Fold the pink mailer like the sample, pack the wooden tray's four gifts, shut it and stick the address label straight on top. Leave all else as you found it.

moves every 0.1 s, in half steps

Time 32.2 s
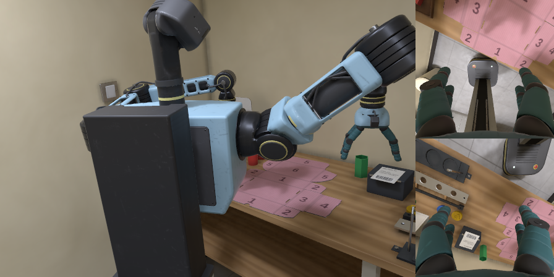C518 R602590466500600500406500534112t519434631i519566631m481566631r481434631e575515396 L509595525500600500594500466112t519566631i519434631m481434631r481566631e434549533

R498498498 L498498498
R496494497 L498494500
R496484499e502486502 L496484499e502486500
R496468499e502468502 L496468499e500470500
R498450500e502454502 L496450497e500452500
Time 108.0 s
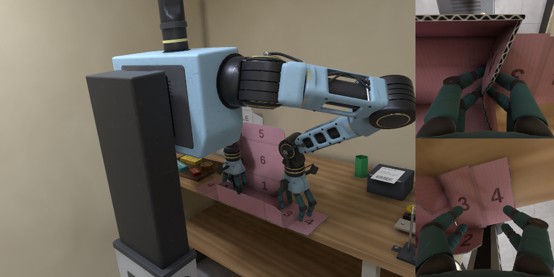C518 R555638482503599510551507414068t518456631i519540631m481540631r481458631e591545425 L511648540500600499432501574000t517507629i519494630m481496630r481509628e444563562

R501438476479456503500e511450495
R480450457485460506500e509460477
R450466435495470507500e503478460
R421484415505482509500e496510429
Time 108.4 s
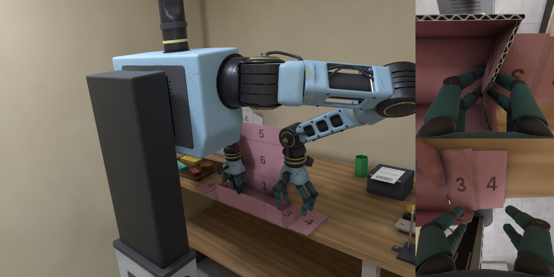C518 R551630474498600504568504427070t518457631i519542631m481542631r481457631e593538421 L511648540500600499432501574000t517507629i519494630m481496630r481509628e444563562

R409498411513494510500e486532413
R415524440511500508500
R436548479
R461570519500502500500
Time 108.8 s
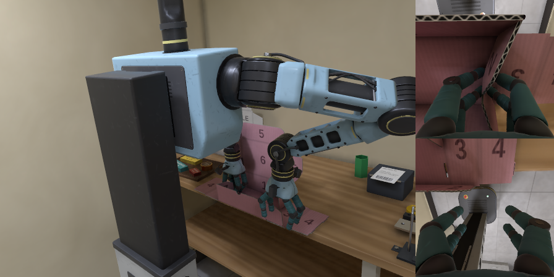C518 R538635464495599509569510428070t518457631i519543631m481543631r481457631e591544413 L511648540500600500432501574000t517507629i519494630m481496630r481509628e444563562

R488578541
R527560542509500509500
R557534540520500519500
R561512559524498519500e503482462
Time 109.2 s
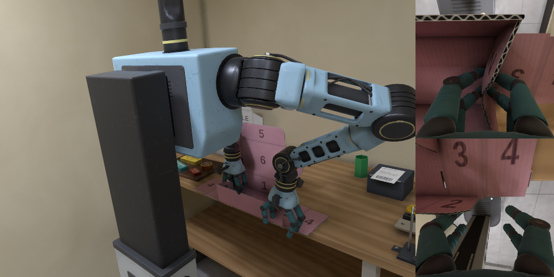C518 R542644471489598514568518429070t518457631i519543631m481543631r481457631e590549417 L511648540500600499432501574000t517507629i519494630m481496630r481509628e444563562

R549502587519498511500e503494506
R539498612516500498500
R536494618518502488500
R525496600512514489500
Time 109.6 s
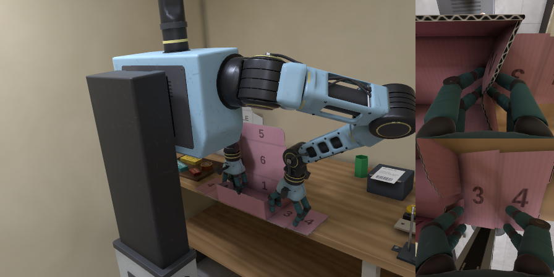C518 R549644488489597524568525431070t518457631i519543631m481543631r481457631e590549421 L511648540500600499432501574000t517507629i519494630m481496630r481509628e444563562

R504498573503524494500
R467500548486530496500
R439500532475528493500t501500501
R425500514471518492500r500498500
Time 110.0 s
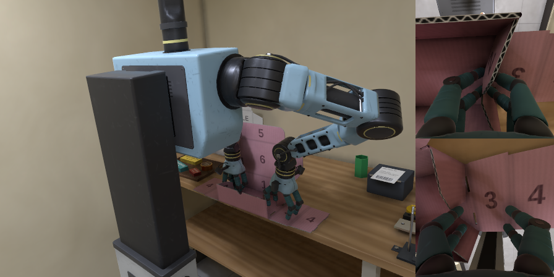C518 R545644496495598518558517420070t519457631i519543631m481543631r481458631e588553431 L511648540500600500432500573000t517507629i519494630m481496630r481509629e444563562

R430500499477508493500
R453498492486502496500
Rt500500499r500498500
hold
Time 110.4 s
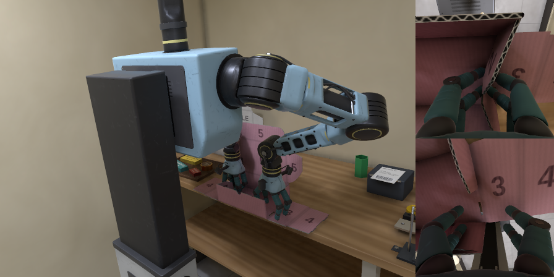C518 R538644495498599510556510418070t519457631i519543631m481543631r481457631e585556438 L511648540500600500432500574000t517507629i519495630m481496630r481509629e444563562

hold
hold
hold
Rr500498500
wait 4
R514506486512498502500
R533510468524496505500e522484428
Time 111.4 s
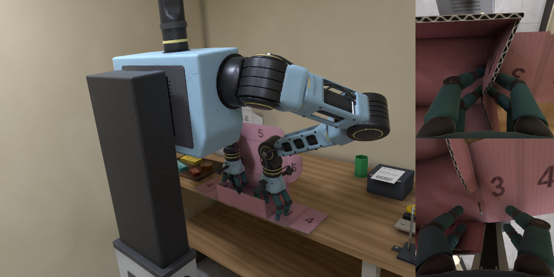C518 R538644494497599511556511418070t519457631i519543631m481543631r481456631e585556437 L511648540500600500433500574000t517507629i519495630m481496630r481509629e444563562

R558508445522496505500
R574502433512498504500
R559492439492506499500r500501500
R536486454475514495500
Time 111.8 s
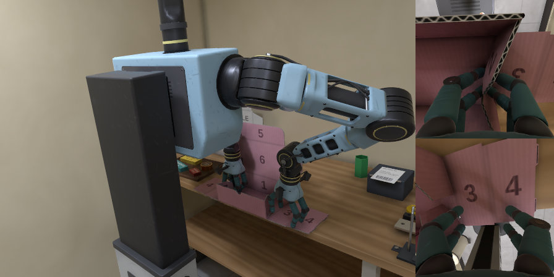C518 R549644484496598518556517419070t519457631i519543631m481543631r481455631e589551422 L511648540500600500432500574000t517507629i519495630m481496630r481509629e444563562

R515484466465518493500r500502500
R507486475464518495500
R504490482476512497500
R501494492486506498500
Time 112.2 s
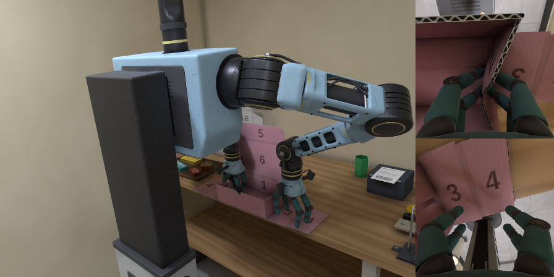C518 R551642479499600502548502412070t519457631i519543631m481543631r481457631e590549424 L511648540500600500433500574000t517507629i519495630m481496630r481509629e444563562

hold
hold
hold
hold
R499500504 L493520505
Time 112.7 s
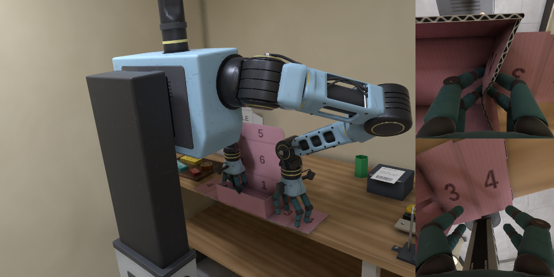C518 R551642479500600500548500412070t519457631i519543631m481543631r481457631e590549425 L511648540500600500433500574000t517507629i519495630m481496630r481509629e444563562

R501500504 L495520505 B498501499
R505500507 L497520508 B497502497
R507500509500498500500 L497520510500498500500 B496503496
R508500513 L497520510 B495503495
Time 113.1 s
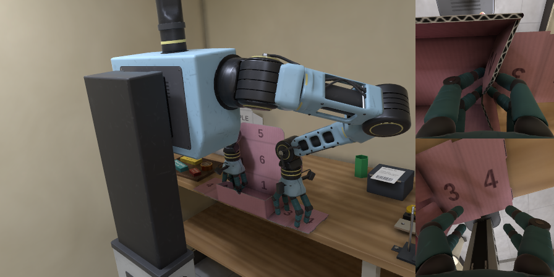C518 R551642479499600500548500412070t519457631i519543631m481543631r481457631e588549424 L511648540500600500433501574000t517507629i519495630m481496630r481509629e444563562

R512500516500496500500 L498520512500496500500 B493503494
R514500518 L500520514 B493504493
R516498518500496498500 L500520514500496502500 B492505492
R517498523500496498500 L502520514500496502500 B491506491
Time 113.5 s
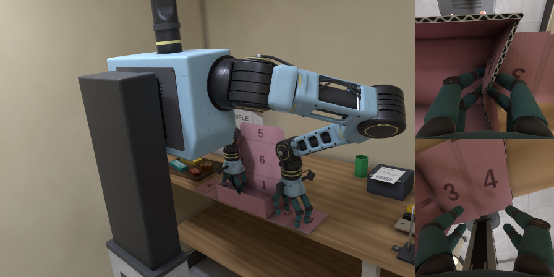C518 R551642478499600500547500412070t519457631i519543631m481543631r481457631e585549422 L511648540500600499433501574000t517507629i519495630m481496630r481509629e444563562

R519498525500494500500 L504520517 B489506490
R521500527500494500500 L504520519500496500500 B489506489
R525500528500494500500 L504520519500494500500 B488507488
R527500528500494500500 L506520519500494500500 B488507488
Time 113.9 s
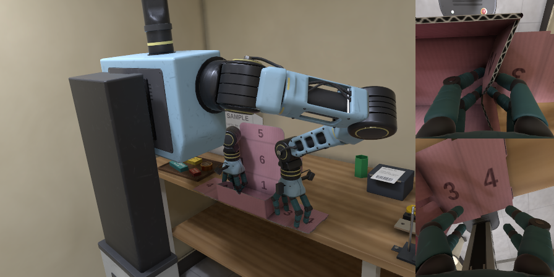C518 R550642478499600500547500412070t519457631i519543631m481543631r481457631e579548419 L511648540501600499433501574000t517507629i519495630m481496630r481509629e443563561

R528500532500494500500 L505520521500494502500 B487508487
R528498532500494500500e501492524 L507520521500494502500 B486508487
R530498534500494498500 L507520523502494502500 B485508486
R530498534500492498500 L507520523502494500500 B485508486
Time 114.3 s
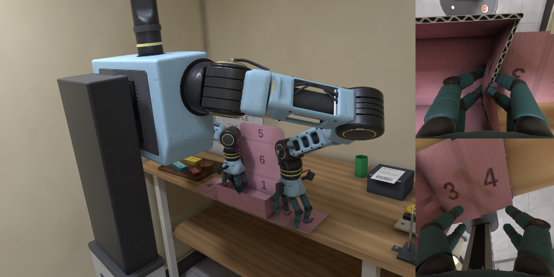C518 R550642478499600500547500412070t519457631i519543631m481543631r481457631e571547417 L511648540500600500433501574000t517507629i519495630m481496630r481509629e443563560

R530500534500492500500 L507520523500494500500 B485509485
R532500535500492500500 L507520523500492502500 B485509485
R531498537500492500500 L507520523500492502500 B485509485
R533498537500494498500 L507520523500492502500 B485509486
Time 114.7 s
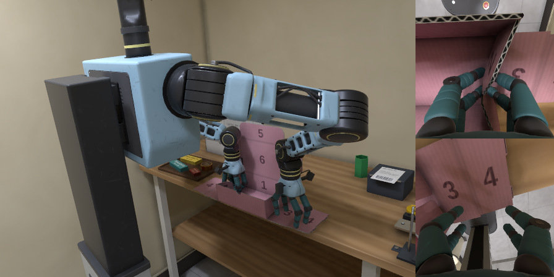C518 R550642478499600500547500412070t519457631i519543631m481543631r481457631e563547414 L511648540500600500433500574000t517507629i519495630m481496630r481509629e443563558

R533498537500494498500 L507520523500494500500 B485509486
R532500535500492498500 L507520523500494500500 B485508485
R530500534500492500500 L505520523500494502500 B485508485
R532500533500492500500 L505520521500494502500 B486508486
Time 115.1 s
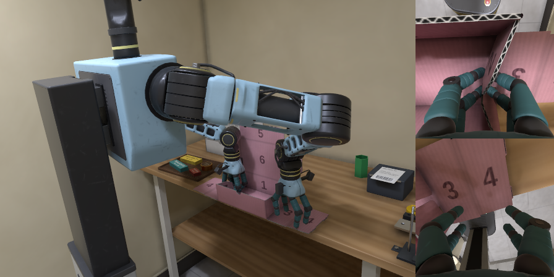C518 R550642478499600499548500412070t519457631i519543631m481543631r481457631e553548413 L511648540501600499433501574000t517507629i519495630m481496630r481509629e442563556

R530498532500494500500 L506520519500494502500 B486509487
R530498532500494498500 L506520519500494500500 B487508487
R526498532500494498500 L503520521500494502500 B487507487
R526500530502494498500 L504520519500494502500 B488507488
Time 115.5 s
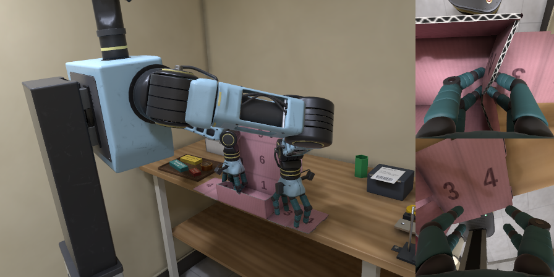C518 R550642478500600499547500412070t519457631i519543631m481543631r481457631e545548413 L511648540501600499433501574000t517507629i519495630m481496630r481509629e442563555

R525500528502494500500 L504520517502494502500 B489507489
R523500525500494500500 L502520516 B490506490
R519500525 L502520516500496502500 B490505491
R517500521500496500500 L500520514500496502500 B491505492
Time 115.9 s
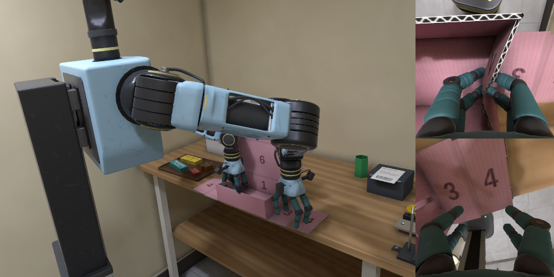C518 R550642478499600499547500412070t519457631i519543631m481543631r481457631e538549413 L511648540500600499433501574000t517507629i519495630m481496630r481509629e441563553

R516500518500496498500 L498520512 B492505492
R514500518 L496520512500498500500 B494504493
R512500516500496498500 L497520510500498500500 B495503495
R511500512 L495520507 B496502496
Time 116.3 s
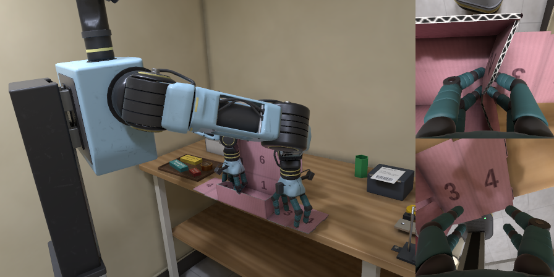C518 R550642479500600500548500412070t519457631i519543631m481543631r481457631e533550414 L511648540501600499433501574000t517507629i519495630m481496630r481509629e441563553

R507500509500498500500 L495520507502498502500 B496502497
R505500507 B498501498
hold
hold
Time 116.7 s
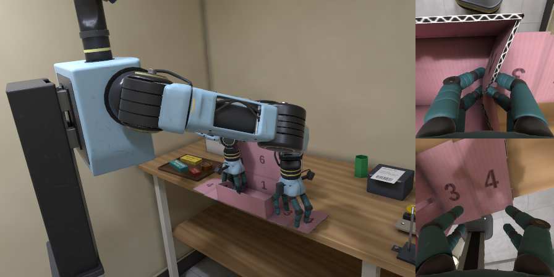C518 R551642479500600500548500412070t519457631i519543631m481543631r481457631e532550415 L511648540500600500432501574000t517507629i519495630m481496630r481509629e441563552

R500500502 L492520503
hold
hold
L491500495500500500500
L484500488
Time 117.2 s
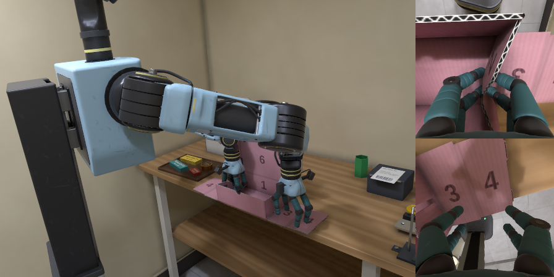C518 R551642479500600500548500412070t519457631i519543631m481543631r481457631e532550415 L510648540500600500432500574000t517507629i519494630m481496630r481509629e441563552

L482500485
L485502488
hold
hold
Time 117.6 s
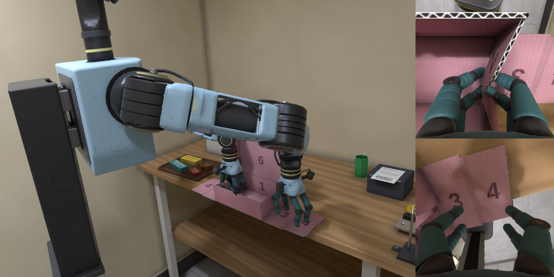C518 R551642479500600500548500412070t519457631i519543631m481543631r481457631e532550414 L509648538501600500432500574000t517507629i519494630m481496630r481509629e439563553

hold
hold
R488498482502514500500 L498510498
R477494463506528501500 L498514498
R467492447508540499500
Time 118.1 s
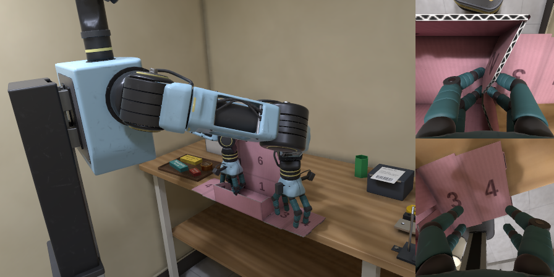C518 R550642478500600500545500411070t519457631i519543631m481543631r481457631e533550411 L509648538501600500432501574000t517507629i519494630m481496630r481509629e440563553

R464492441510544501500
R462492440508544501500
R461492442508544501500 L496512499
R461492442508546501500
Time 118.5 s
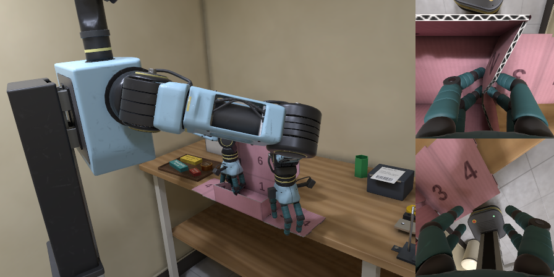C518 R543640467501600506518506402070t519457631i519543631m481543631r481457631e534548398 L509648538500600500432501574000t517507629i519494630m481496630r481509629e440563553

R461492442510546501500
R462492440510546501500
R462492440508546501500
R461492442508546501500
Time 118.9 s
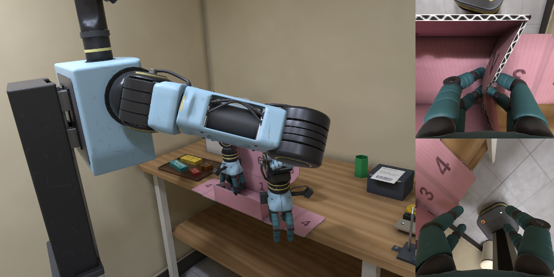C518 R537639458503599511492512401070t519457631i519543631m481543631r481457631e533546385 L509648538500600500432501574000t517507629i519494630m481496630r481509629e440563553

R461492442508546501500
R461492444508544501500
R464492451508540501500
R476494467506526503500
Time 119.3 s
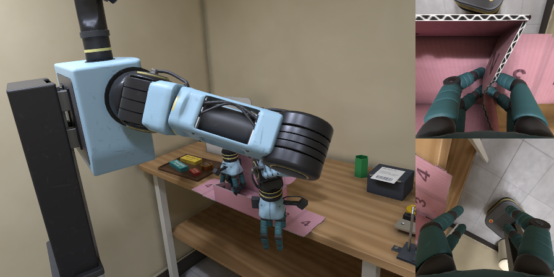C518 R531637448507599515467516407070t519457631i519543631m481543631r481457631e529546374 L509648538500600500432501574000t517507629i519494630m481496630r481509629e440563553

R488496482
hold
R498500500500502500500
R498500502
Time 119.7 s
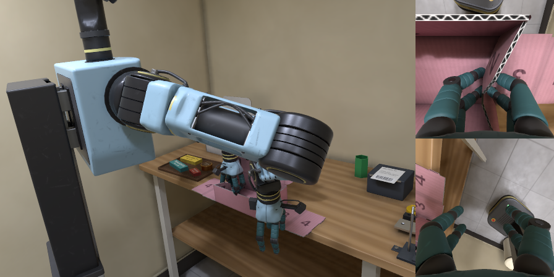C518 R530637446507598516462517409070t519457631i519543631m481543631r481457631e528545371 L509648538500600500432501574000t517507629i519494630m481496630r481509629e440563553

hold
hold
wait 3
R501500496
hold
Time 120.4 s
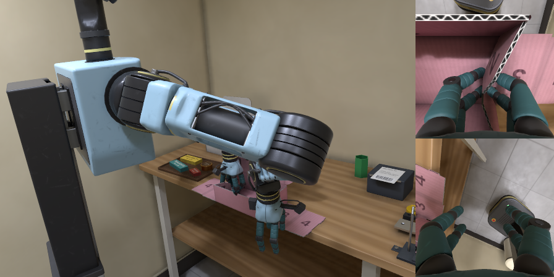C518 R530637446507598516461518409070t519457631i519543631m481543631r481457631e528545371 L509648538500600500432501574000t517507629i519494630m481496630r481509629e440563553

hold
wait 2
Rt500497500i500503500m500503500r500497500
Rt500484499i500517499m500517499r500484499
Rt500469495i500535493m500535493r500465493
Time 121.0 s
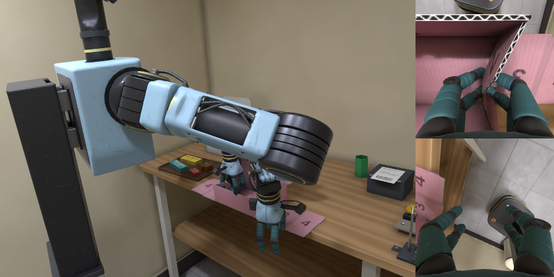C518 R530637446507598516461518409079t519452631i519547631m481547631r481453631e527545370 L509648538500600500432501574000t517507629i519494630m481496630r481509629e440563553

Rt500458486i500541487m500541487r500459487
Rt500465483i500535484m500535484r500465484
Ri500523486m500523486r500477486
Rm500512491
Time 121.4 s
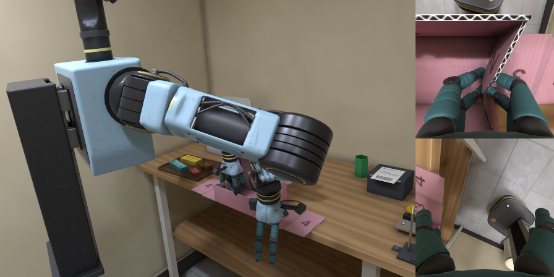C518 R530637446507598516461518409112t519408615i519589617m481589617r481411618e527545370 L509648538500600500432501574000t517507629i519494630m481496630r481509629e440563553

hold
hold
R493522507502506498500 L496520499
R488550515507514495500e501528522 L496526499
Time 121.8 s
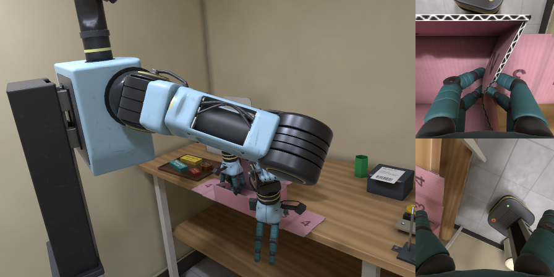C518 R530638446507598516461518410112t519407614i519595613m481594613r481405613e527546371 L509648538500600500432501574000t517507629i519495630m481496630r481509629e440563553

R480586526513526492500e497552534 L496528499
R475612533518534488500e488574541
R469626538522538487500e474594543
R469626538522538487500e462600541
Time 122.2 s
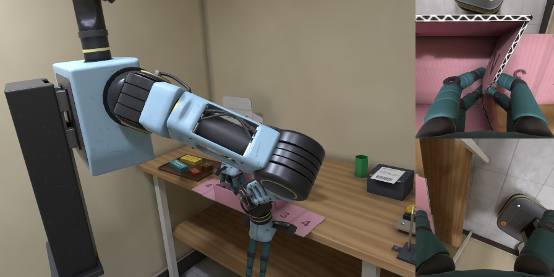C518 R527654450516596522448527419112t519407614i519594613m481594613r481405613e526556377 L509648538500600499432501574000t517507629i519495629m481496629r481510629e440563552

R490604543517528490500e468582546
R518576547511516493500e481556552
R541552552
R551536553
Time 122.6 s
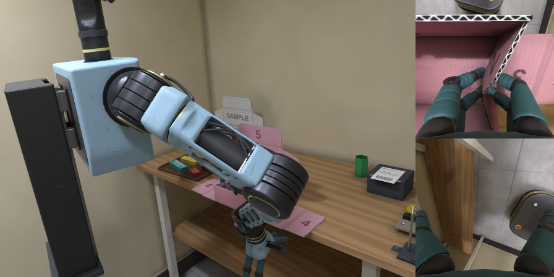C518 R527669458523593527440536429112t519407614i519594613m481594613r481405613e522567386 L509648538500600499432501574000t517507629i519495629m481496629r481510629e440563552

R541504540500502500500
R527472524
R517450506500494500500 Li500529481m500527481r500474485
R519446494500482500500
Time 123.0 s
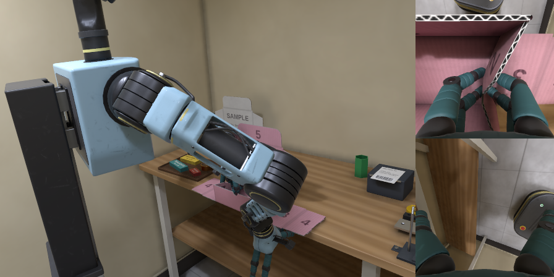C518 R533667462523593528440536429112t519407614i519594613m481594613r481406613e524566389 L509648538500600499432501574000t517507629i519495629m481496629r481510629e440563552

R525454491500468500500
R531462492500458500500r500499498e526448483
R533468496500454500500r500497497e527448496
R532472500500454500500r500497496
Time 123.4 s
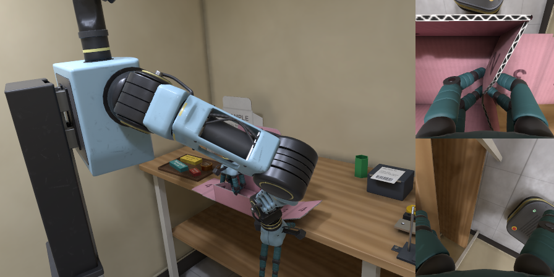C518 R537660461517593531456536418112t519407614i519594613m481594613r481408615e528559386 L509648538500600499432501574000t517507629i519495629m481496629r481510629e440563552

R530474504500456500500r500496495
R529474506500456500500
R527476510500454500500r500496494
R526476514500454500500
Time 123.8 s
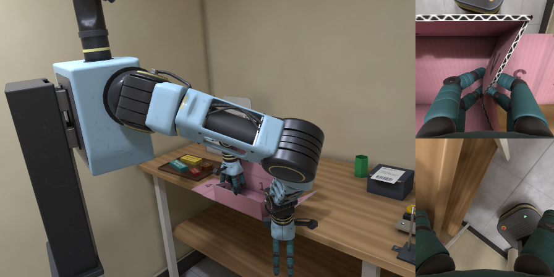C518 R541656461508593535478536409112t519407614i519594613m481594613r481409616e531552388 L509648538500600499432501574000t517508629i519495629m481496629r481510629e440563552

R526478516500456500500r500494493
R524480517500460500500r500490490
R516488512500472500500r500487488e509480519
Rr500486487e505490511
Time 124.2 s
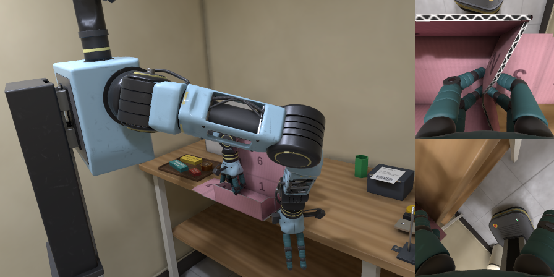C518 R545653463501593535500535407112t519407614i519594613m481594613r481410616e533547391 L509648538500600499432501574000t517508629i519495629m481496629r481510629e440563552

Rr500488487
R499498504r500491489
Rr500492490
Rr500493491
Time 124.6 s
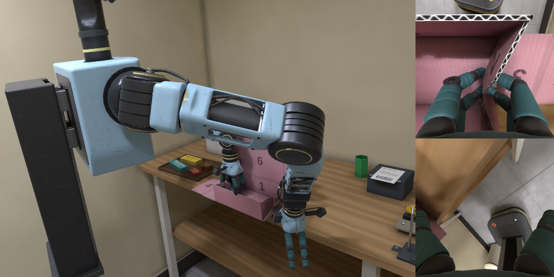C518 R545652463500594535502535406112t519407614i519594613m481594613r481404611e534547392 L509648538500600499432501574000t517508629i519495629m481496629r481510629e440563552

Rr500494492
Rr500495493
Rr500496494
R501498504500496500500t500509506i500491506m500491506r500509505
R507490511498488500500t500513509i500487509m500487509r500515511
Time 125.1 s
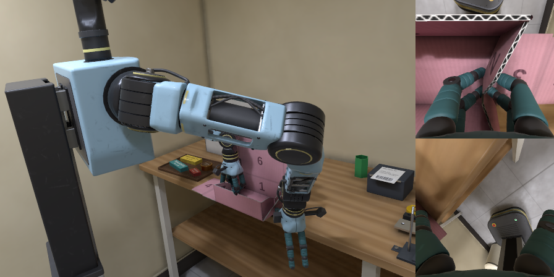C518 R546652463500593535502535407112t519409615i519593614m481593614r481404611e534547392 L509648538500600499432501574000t517508629i519495629m481496629r481510629e440563552

R511482520496478497500t500513508i500488507m500487508r500515510
R515476526497472495500t500512508i500489507m500488508r500513508
R516474528495470495500t500510506i500489506m500489507r500511507
R516476530495470493500t500513508i500490507m500489507r500512508
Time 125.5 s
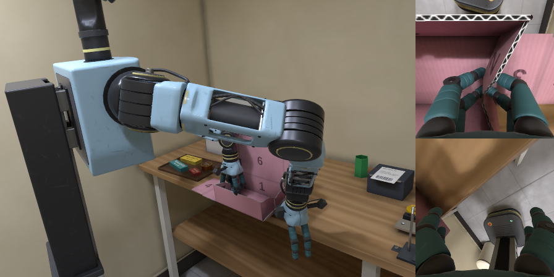C518 R547649466497594533516533407112t519425626i519578624m481578624r481423625e534546394 L509648538500600499432501574000t517508629i519495629m481496629r481510629e440563552

R516478530497470494500t500513505i500487507m500486506r500511506
R514480530497468494500t500505503i500488506m500488505r500510504
R514480530497468494500t500503501i500494503m500496502r500505502
R514480532497466492500t500502500i500496501m500496501r500504500
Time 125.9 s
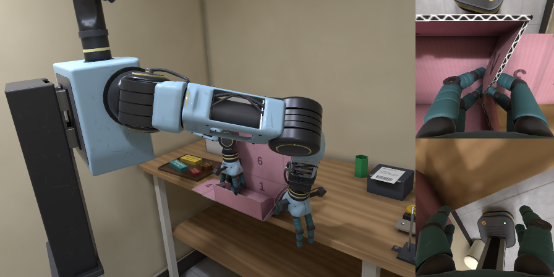C518 R550645471494595531533531411112t519434631i519566631m481565630r481436631e535545398 L509648538500600499432501574000t517508629i519495629m481496629r481510629e440563552

R514482532499464490500t500503501i500496501m500495501r500503501
R513482536499462490500t500506502i500489503m500488503r500510503
R511482536499464490500t500501500i500498500m500499500r500499500
R508482533501468492500
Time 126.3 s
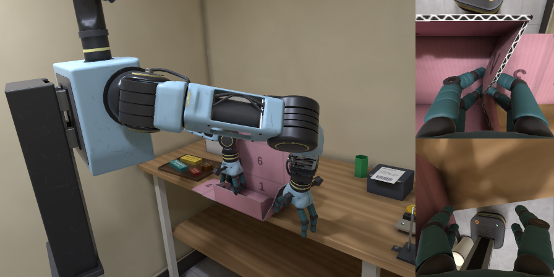C518 R552642476493595529553528420104t519440632i519559632m481558632r481442633e535545402 L509648538500600499432501574000t517508629i519495629m481496629r481510629e440563552

R504484529503474492500r500494498
R502488527505480495500
R498490526506484497500r500495498
R497492526510486499500r500495498
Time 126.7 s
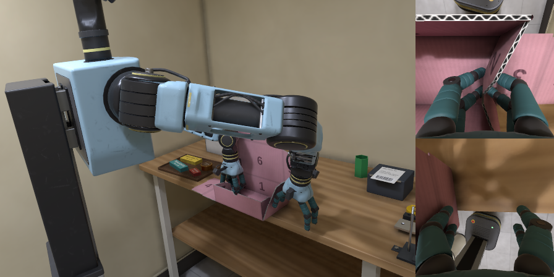C518 R553640480493595531564528429107t519439632i519562631m481562631r481438632e535545404 L509648538500600500432501574000t517508629i519495629m481496629r481510629e440563552

R494494527512486502500t499498499r500496498
R495496525512490504500
R493496525512492504500
R493496523511496506500t500497499
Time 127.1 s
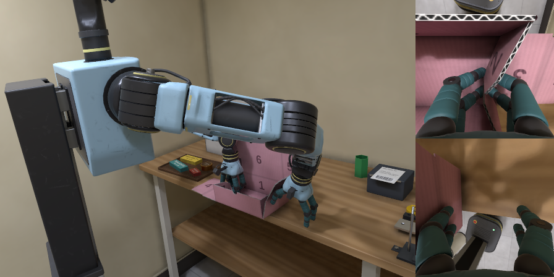C518 R552639483489592537569534436107t518439632i519562631m481562631r481438631e534547404 L509648538500600500432500574000t517508629i519495629m481497629r481510629e440563552

R491496521510498503500
R494496517506500503500t500495498r500495498
Rr500494498
Rt501493498
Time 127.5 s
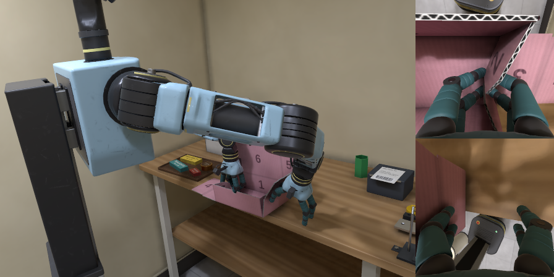C518 R552638485486590541569538438106t518441632i519562631m481562631r481440631e534549403 L509648538500600499432501573000t517508629i519496629m481497629r481510629e440563552

Rr500493498
Rt501492498
Rr500493498
Rt501492497r500493498
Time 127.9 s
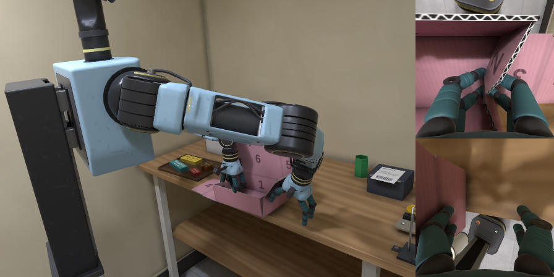C518 R552638485487590541569538438107t518439632i519562631m481562631r481438631e534549403 L509648538500600499432501573000t517508629i519496629m481497629r481510629e440563552

hold
Rt501492497r500493498
R497500510502502500500t500507499i500489500m500489500r500509499
R496498514506500503500t500510500i500488500m500488500r500511500
